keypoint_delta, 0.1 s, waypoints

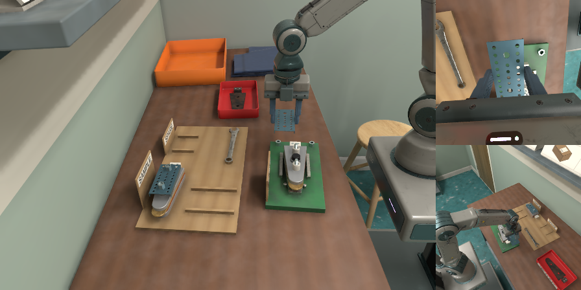R 148 506 826, -1 100 1, 99 1 -16, 52. Base. Camera 617, -4 58 82, 100 7 0

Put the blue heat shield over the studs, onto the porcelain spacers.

R511503410507501496495501500 B500500500
